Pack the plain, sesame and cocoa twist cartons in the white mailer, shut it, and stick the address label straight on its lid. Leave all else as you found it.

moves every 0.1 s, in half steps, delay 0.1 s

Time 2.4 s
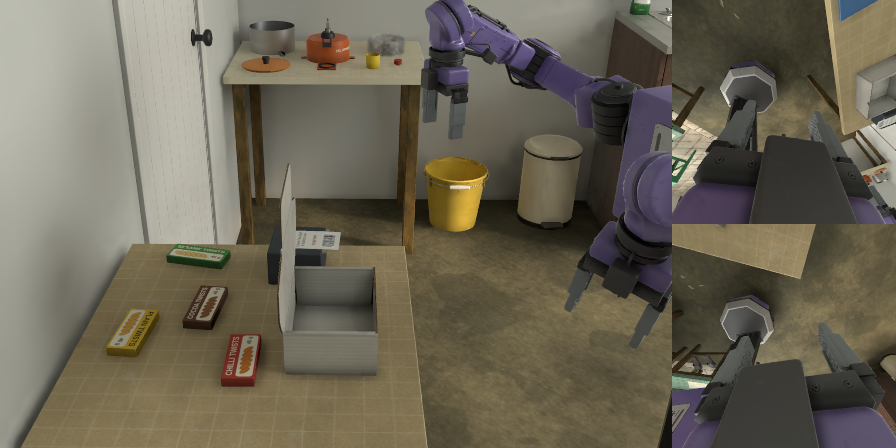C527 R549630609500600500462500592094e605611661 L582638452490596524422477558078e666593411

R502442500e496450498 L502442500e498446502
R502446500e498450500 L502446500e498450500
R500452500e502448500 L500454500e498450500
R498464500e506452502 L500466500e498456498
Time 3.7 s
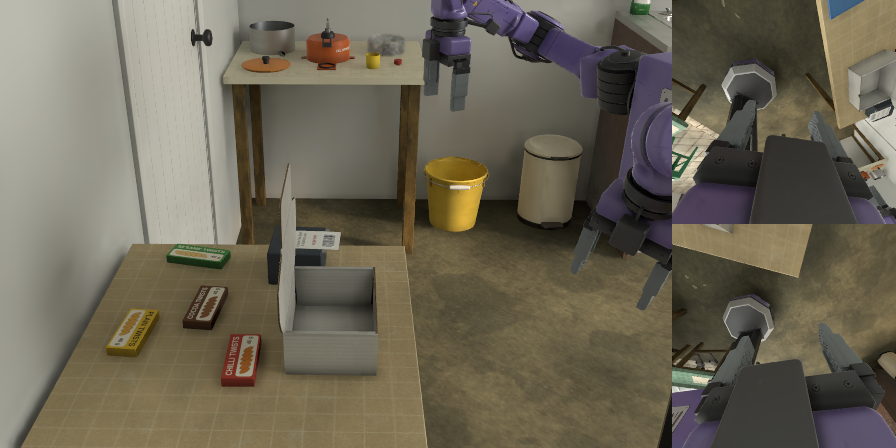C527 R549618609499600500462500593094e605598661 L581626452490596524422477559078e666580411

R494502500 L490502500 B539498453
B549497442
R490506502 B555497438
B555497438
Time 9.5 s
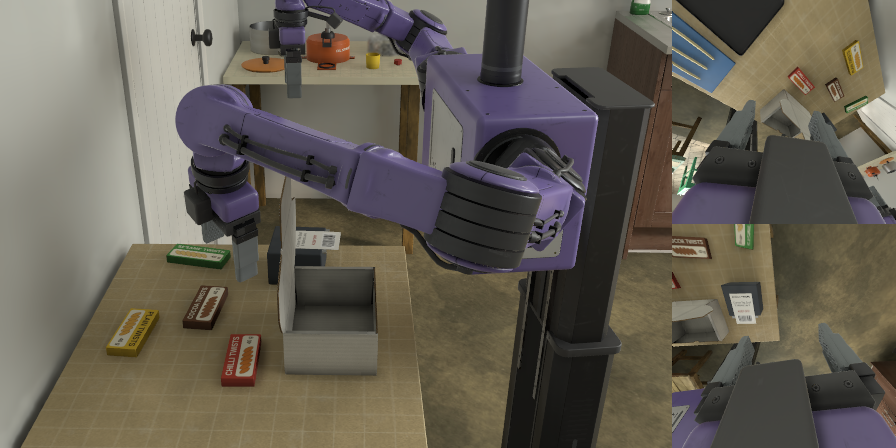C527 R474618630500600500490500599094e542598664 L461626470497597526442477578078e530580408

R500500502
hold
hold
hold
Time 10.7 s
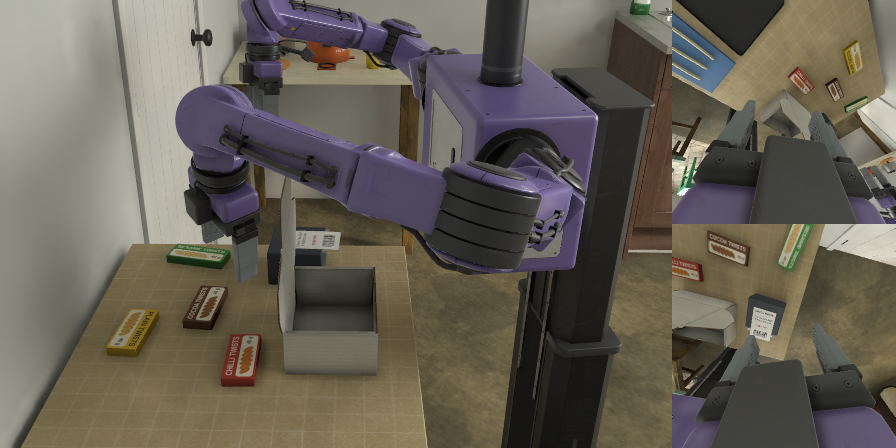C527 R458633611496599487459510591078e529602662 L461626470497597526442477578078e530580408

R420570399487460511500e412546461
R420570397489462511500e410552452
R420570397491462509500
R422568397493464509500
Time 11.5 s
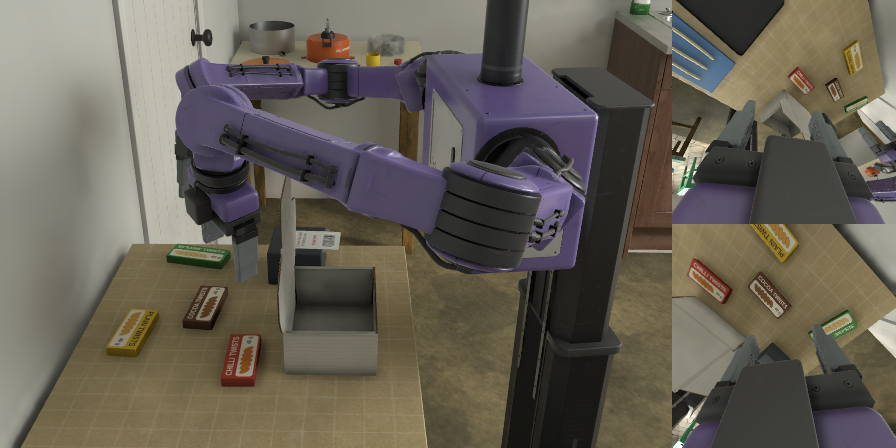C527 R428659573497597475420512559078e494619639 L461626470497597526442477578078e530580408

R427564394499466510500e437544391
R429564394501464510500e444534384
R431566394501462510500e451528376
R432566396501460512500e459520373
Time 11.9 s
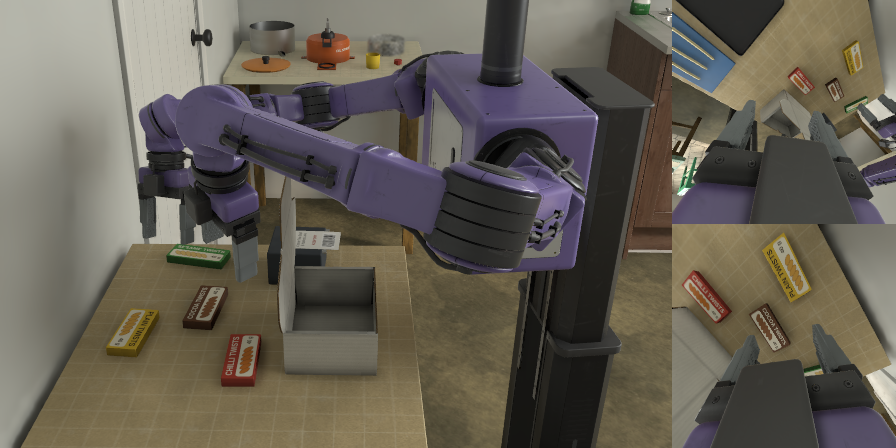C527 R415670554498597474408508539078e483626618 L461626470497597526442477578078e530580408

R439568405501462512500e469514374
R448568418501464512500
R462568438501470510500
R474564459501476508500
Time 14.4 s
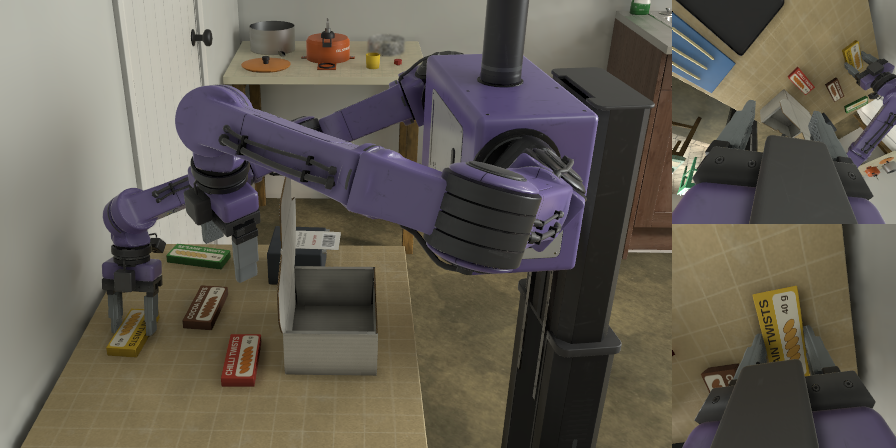C527 R404703536497597475401500512054e480630583 L461626470497597526442477578078e530580408

R504448500e498502540
R514414499498498500500e496498562
R524388499496496500500e494490574
R538372498494494497500e496482578
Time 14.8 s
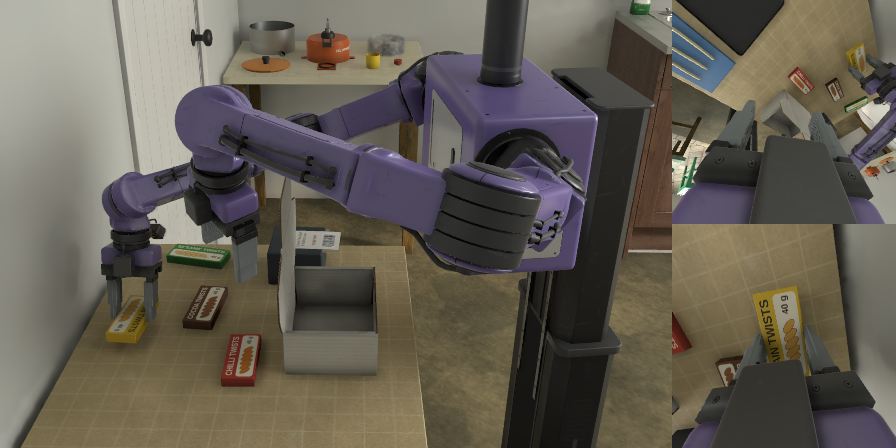C527 R405692535497597474401500511054e480630589 L461626470497597526442477578078e530580408

R550366499494494497500e496478574
R563366496494494495500e499472568
R569368495492492495500e500468560
R577372494493492493500e500464554
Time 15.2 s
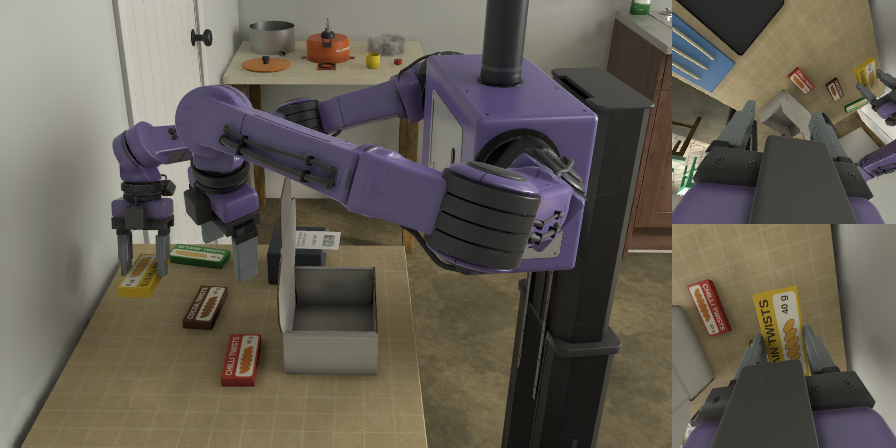C527 R416666535499595470400501507054e479625605 L461626470497597526442477578078e530580408

R583376495495490493500e501460548
R589380493497490494500e500454542
R595384492497490494500e500450538
R602390490497490492500e501450532
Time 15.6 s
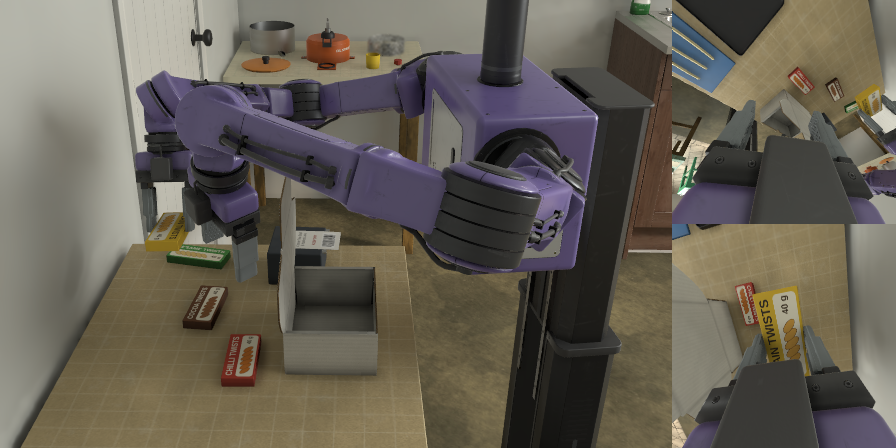C527 R428647534503595468400504503054e479620612 L461626470497597526442477578078e530580408

R606396489499490492500e501444528 L500502504
R612402486503490492500e500440520 L492514523500496498500
R620410484505490492500e499436512 L483530548501490494500
R626422483509492491500e499440506 L470550577501482490500
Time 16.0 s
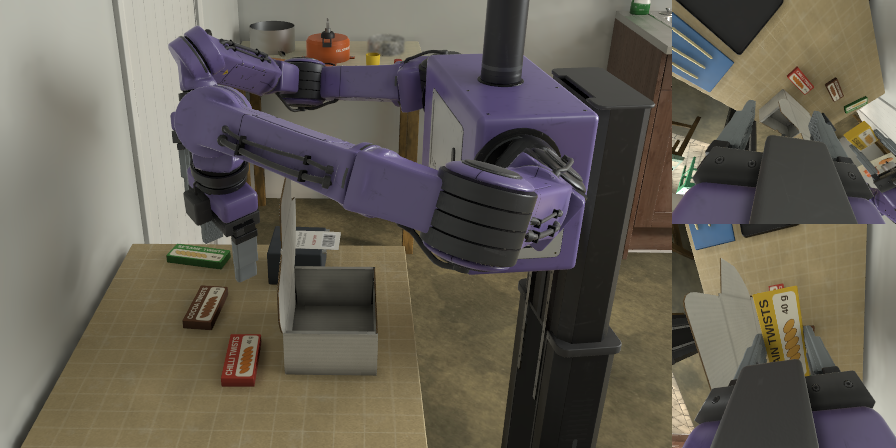C527 R447629532507594468400507497054e480611618 L460628472498597526441478577078e530580408

R630434483511492491500e500436500 L461564601503478486500
R637452482513492491500e500438496 L456574616504474484500
R641470482515492493500e499444488 L455578620505474486500
R642500487517494496500e499458488 L457580622505474486500
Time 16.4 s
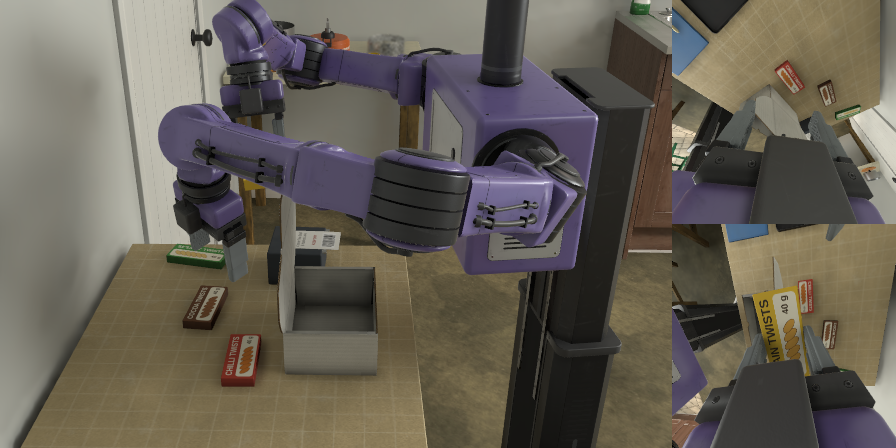C527 R470618529512596474401511493054e480600618 L453639490503596527429483568078e516580417

R638532492516496498500e497480488 L459580622507472489500
R612572504512500499500e498516498 L459582622507472489500
R585604517508504503500e502544516 L459582624509470489500
R551626527502506504500 L461584625509470489500
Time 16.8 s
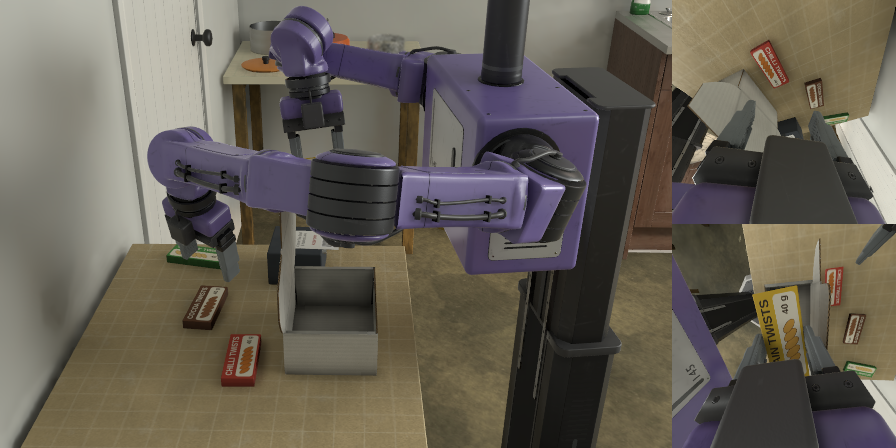C527 R494628528512598484401511493054e480598618 L445655514506595532416488553078e498588436

R529634533495508508500 L461582627511468487500
R511638533493508507500e532608558 L463580625511466487500
R501638532491508509500e544610557 L465582625511464487500
R495638530491508509500e556608558 L465586621511462487500
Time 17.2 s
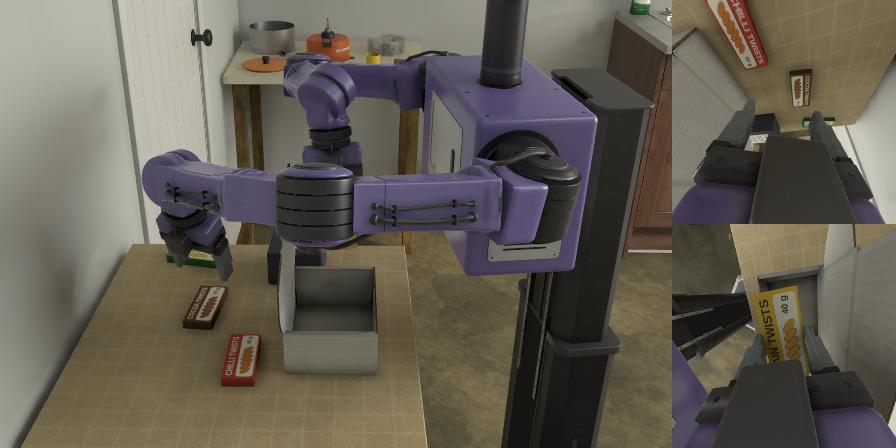C527 R497649533507598481400507498054e482610624 L439668533508592538408492538078e491597449

R491634527491508511500e564594559 L468590613514462485500
R492618521491506509500e560574544 L475588588511466487500
R493594513493504507500e547552531 L484580559509474491500
R495556506e528530517 L491552529504484496500
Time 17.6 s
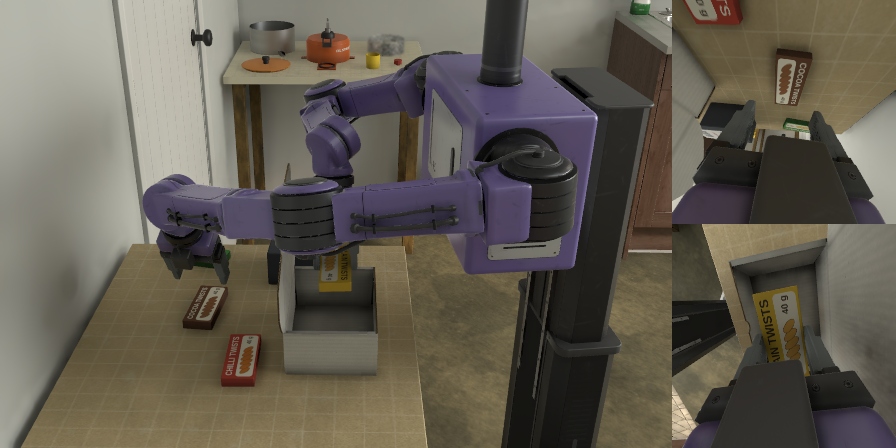C527 R495674538501597475400501502054e495629635 L434685553507589545401500515078e488613471

R498526500 L495526510
hold
hold
hold
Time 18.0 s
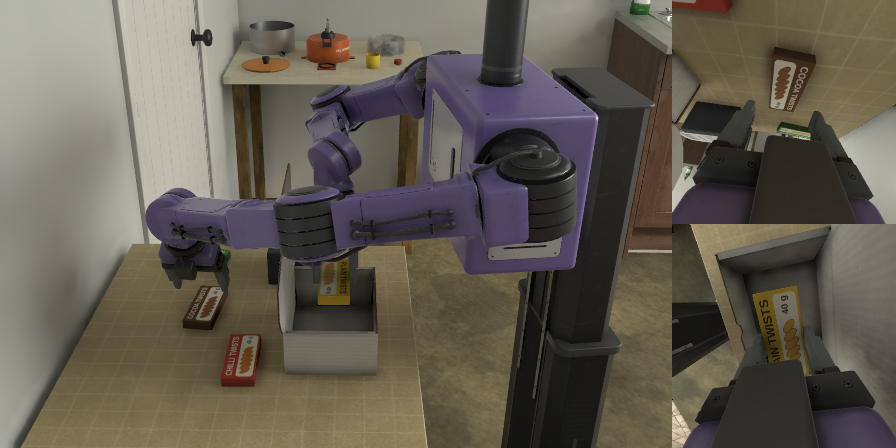C527 R495677538500597474400500502054e496631636 L433688554506588546401500512078e488615473

R499524506 L500528500
R499550508 L500556498500498500500
R499576508 L502576498
R500586504e526536503 L502572498
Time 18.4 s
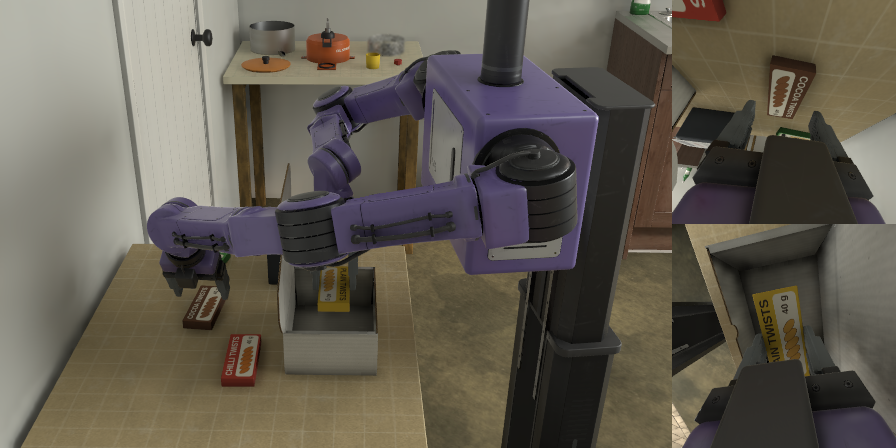C527 R495683539500597474400500502054e498632637 L433694554506588546401500512078e489618474

R500586502e526538499 L500548500
R502576500e522534498 L500522500
R502558500e516524498
R500540500
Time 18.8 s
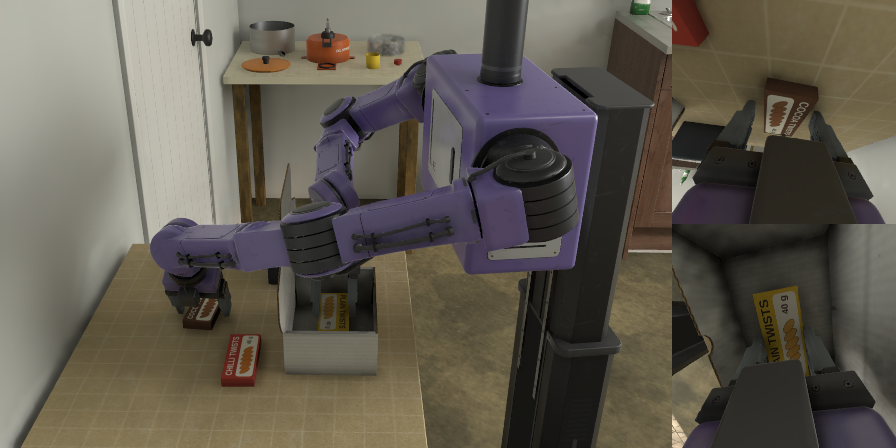C527 R495699539500597474400500502054e502639637 L434702554505588547401500511078e491624478

R500522500
hold
hold
hold
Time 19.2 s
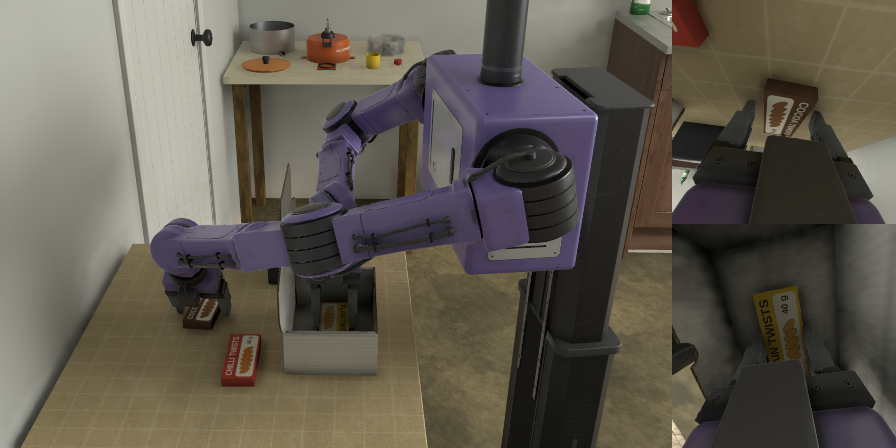C527 R495702539500597474400500502054e503640637 L433702554505588547401500511078e491624477

R500500500500500500524 L500500500500500500474
hold
hold
hold
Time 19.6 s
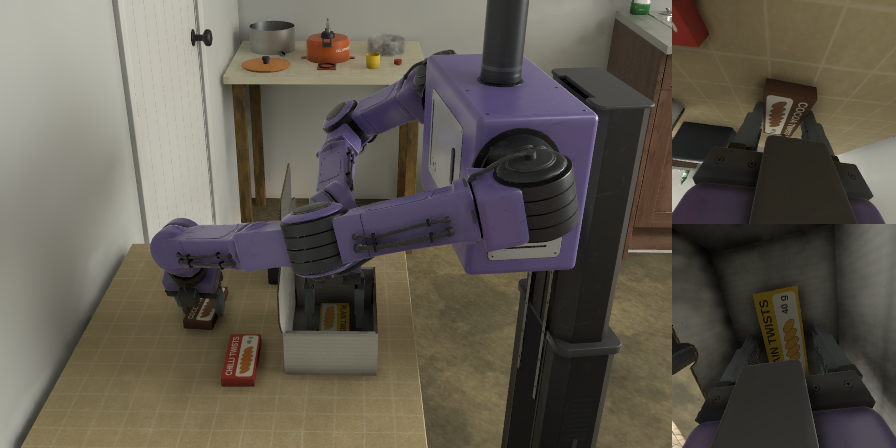C527 R495702539500597474400500502078e503640637 L433702554505588546401500511054e491624478

R500494500
R500472500500502500500
R502442500504506498500
R508408505513518491500e463466488
R513384511522532484500e446452474 L502496500
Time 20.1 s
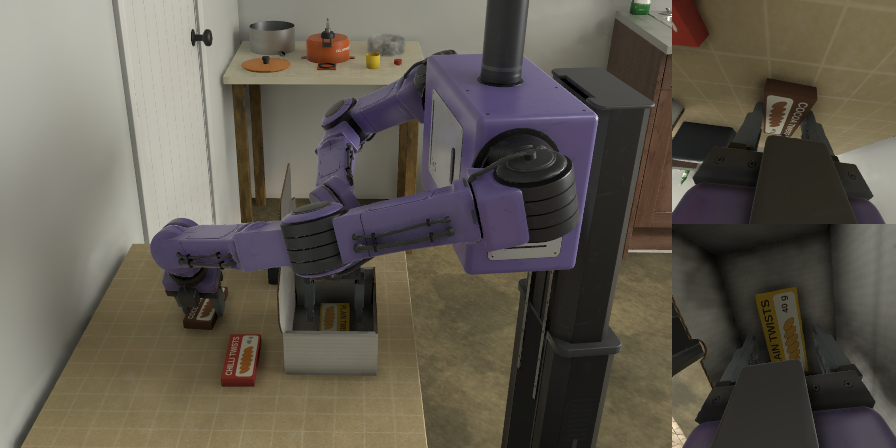C527 R495695540500597475400501505078e500637636 L433702554505588546401500511054e491624478

R516374518528542481500e433430465 L502476498
R518372522532546481500e430412463 L502448498
R515374526534548483500e434392461 L504412496
R513378530534550485500e447382466 L511384495502500498500
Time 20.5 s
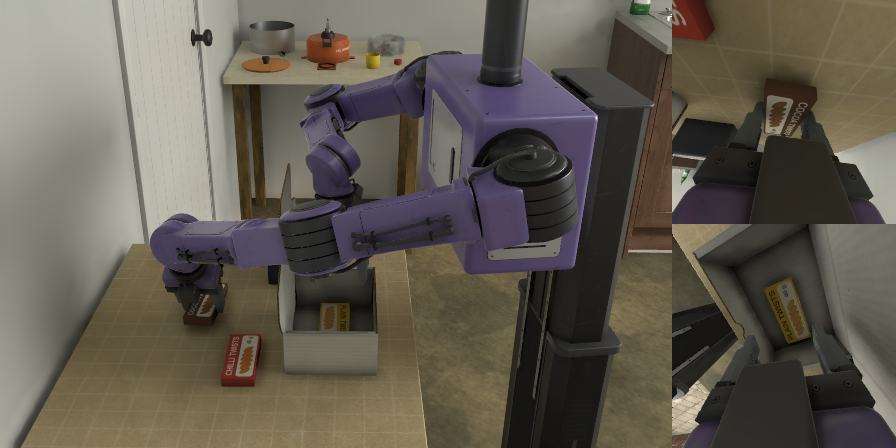C527 R498674543506599490405509530078e489623631 L434697553505588546401500511054e489619474

R506382537533552489500e466376482 L517366494502498498500
R499384546533554491500 L521360490502498496500
R485388563529558495500e513382526 L527358489502498496500
R472400579524562499500e539400550 L533360487502498496500
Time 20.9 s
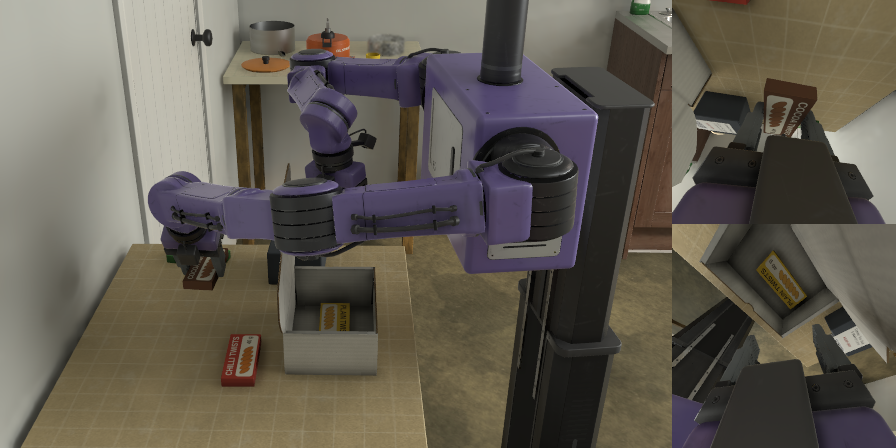C527 R498653549512599507420505560078e485601630 L436674552506588548401501510054e488604464

R452424596514562503500e566440579 L540362486502496496500
R435450606505558509500e585474595 L546362487502496496500
R418484610495552512500e596512598 L552366483500496496500
R408510607491546513500e597534591 L560370480500496496500
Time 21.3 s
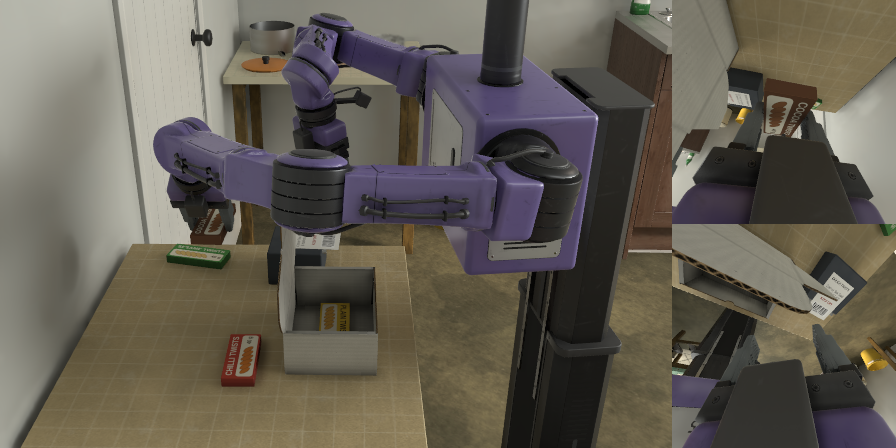C527 R491641563513599510443499582078e494594641 L442652550506587549400502508054e489594456

R401530600489542513500 L569376477500496498500
R396542594489538513500 L579384474500496500500
R390552587489536513500 L591394471500496502500
R389558581491536511500 L604408469500496504500
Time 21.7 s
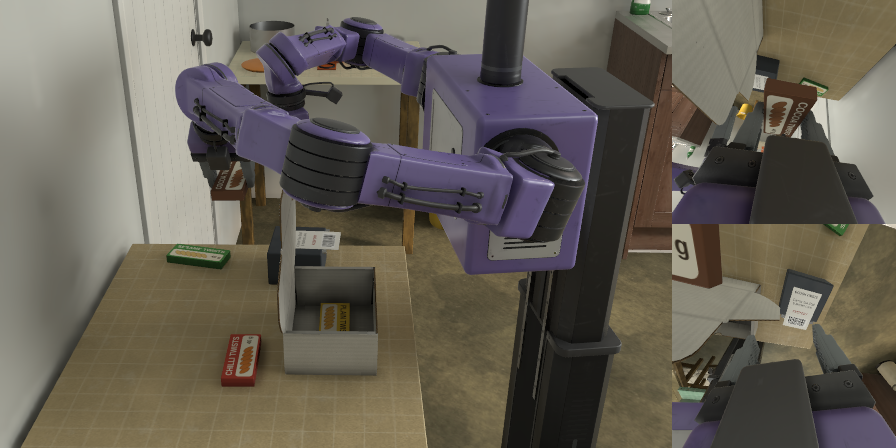C527 R475644581507600500467502594078e510600654 L454630546505587549400503505054e494582447

R386564573493536509500 L616430466498496504500
R385568564495536506500 L624456465497496506500
R382574556500534504500 L626498467495496506500e550474441
R382578550502534504500 L620538468
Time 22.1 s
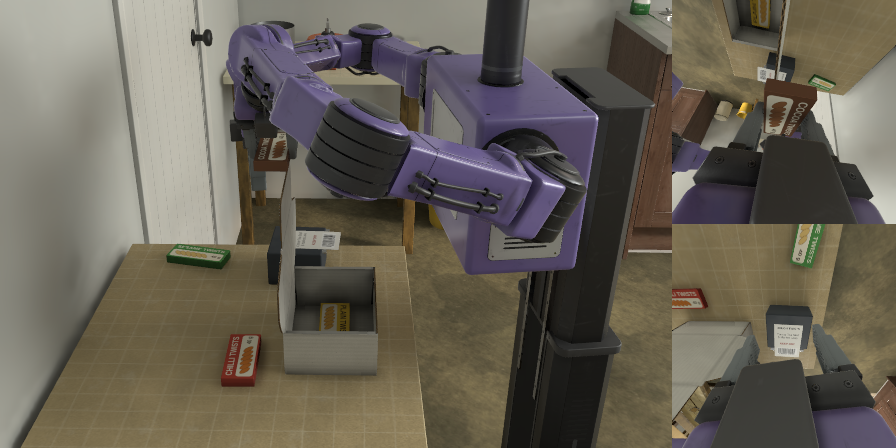C527 R455655594502600494488506599078e513603656 L473616540500587549400499502054e503574435

R385586544504534502500e447530464 L597582476498498502500
R389594541506536503500e442534458 L570612483498500500500
R400604534508534501500e441538452 L545632493
R415612527508530501500e447542450 L526640497498502496500
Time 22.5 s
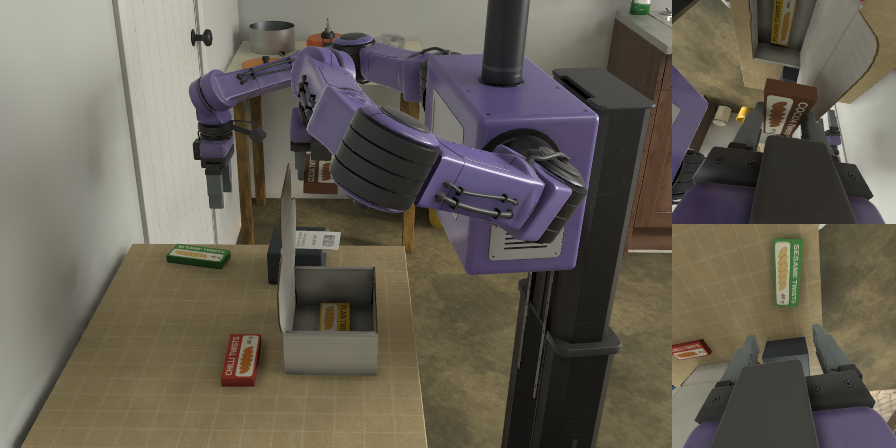C527 R435669602500600495509505600078e504608651 L491628536497588547400496500054e508575428

R442604518508522501500 L516642500
R467586511506516501500 L510642501500502496500
R485554505 L506640501
L504634500500502498500
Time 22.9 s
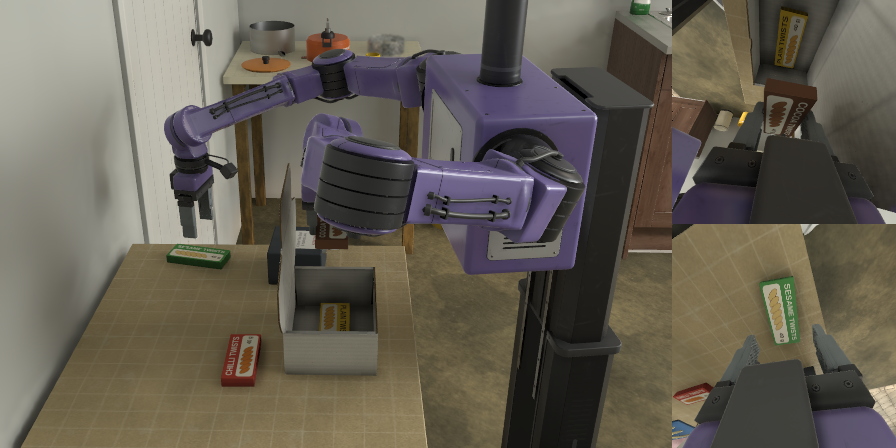C527 R423687605501600499524500597078e496614643 L495653536499589547400499501054e503583429

L502614500500502498500
L500588500
L498552500
hold
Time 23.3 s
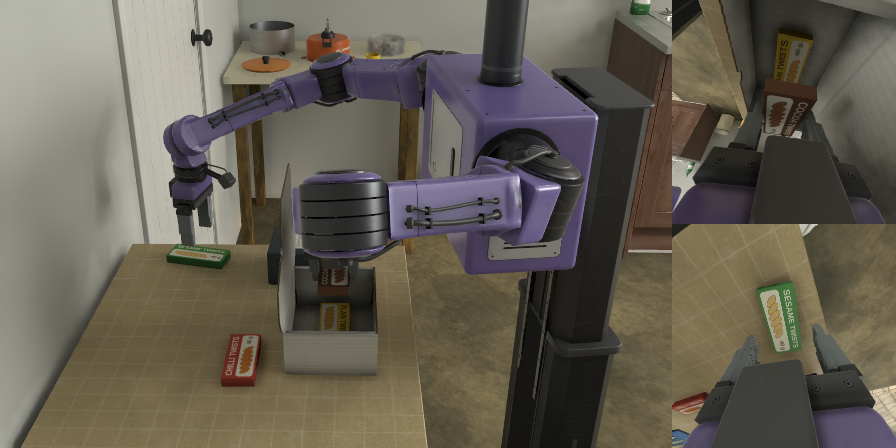C527 R422690606500600500525500597078e495615642 L495674536501588547400500503054e498593433

hold
hold
R500530500 L502530500
R500558498 L502562500
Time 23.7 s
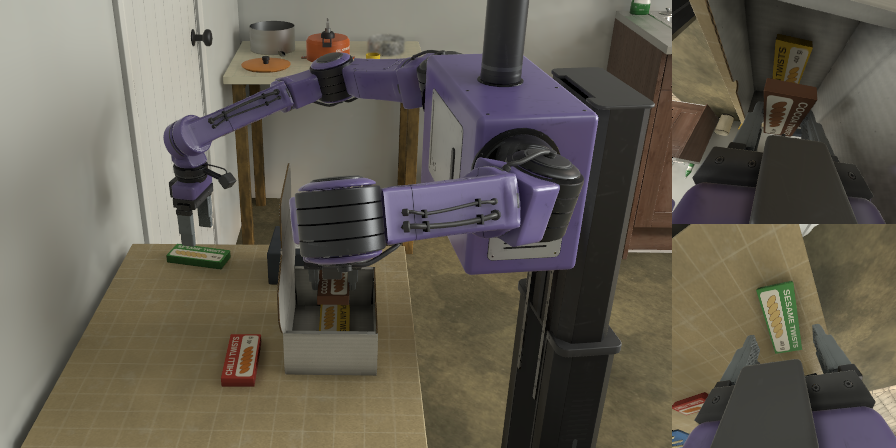C527 R422690606500600500525500597078e495615642 L495677536501588547400500502054e498594434

R500576498 L502586500
R498570498e497530486 L500588498
R500546500 L500574498
L500552498
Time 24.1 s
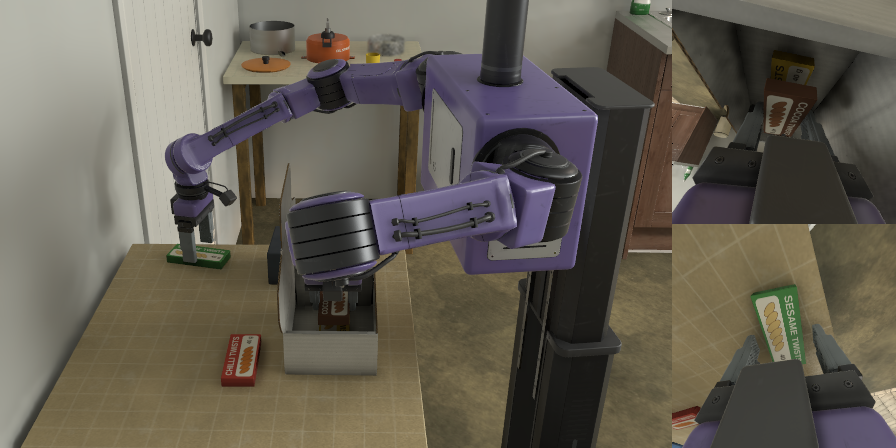C527 R422701606501600500525500597078e494619639 L495690536501588547400500503054e495601436

R502504500 L500528500
hold
hold
hold
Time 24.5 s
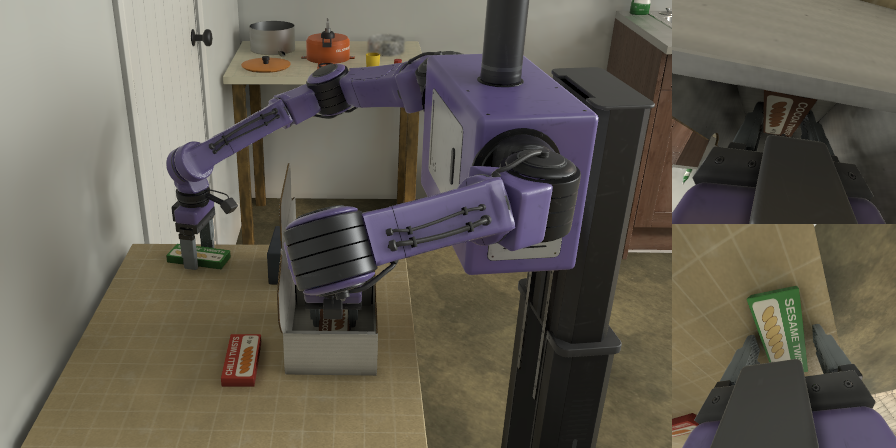C527 R422704605500600500525500597078e494621639 L495697536501588547400500502054e495606438

R500500500500500500474 L500500500500502500518
hold
hold
hold
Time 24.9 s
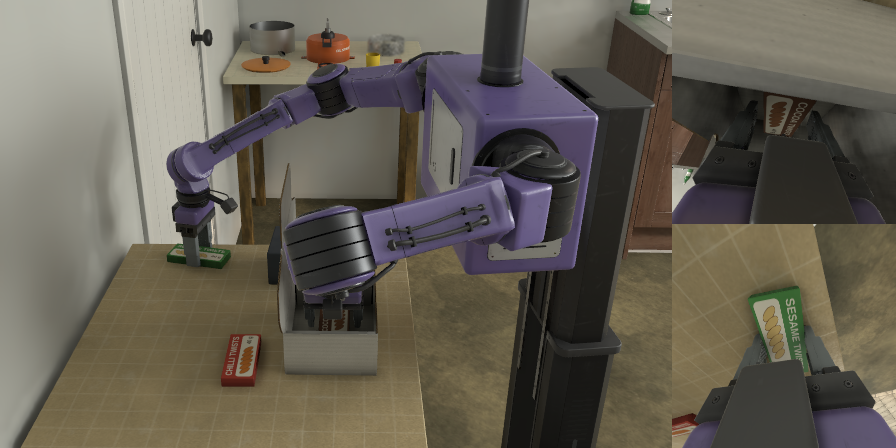C527 R422704605500600500525500597054e494621639 L495697536502588547400500503072e495606438

R500494500 L500494500
R502472498500498500500 L500470498
R508444497 L500438496500498500500
R525410493498492498500 L502404482496490496500
R543386488497486494500e530460539 L506380464493480491500
